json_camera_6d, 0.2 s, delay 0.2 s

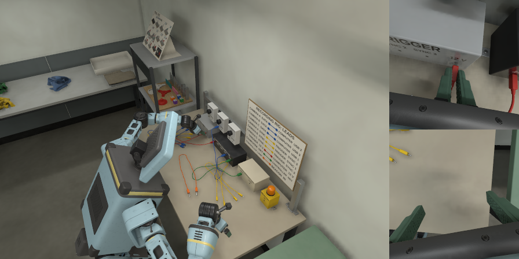R 122 466 1267, 30 58 76, 66 45 -60, 110. L 65 27 1977, 61 40 69, 44 55 -71, 10. Base. Camera 1310, -4 -78 -63
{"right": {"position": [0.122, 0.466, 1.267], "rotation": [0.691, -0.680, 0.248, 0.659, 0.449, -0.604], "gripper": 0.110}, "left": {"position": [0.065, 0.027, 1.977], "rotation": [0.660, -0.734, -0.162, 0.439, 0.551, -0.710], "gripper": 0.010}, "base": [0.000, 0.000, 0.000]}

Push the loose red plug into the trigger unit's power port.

{"right": {"position": [0.123, 0.466, 1.267], "rotation": [0.691, -0.679, 0.248, 0.659, 0.449, -0.604], "gripper": 0.110}, "left": {"position": [0.080, 0.024, 1.985], "rotation": [0.643, -0.744, -0.181, 0.439, 0.552, -0.709], "gripper": 0.000}, "base": [0.000, 0.000, 0.000]}
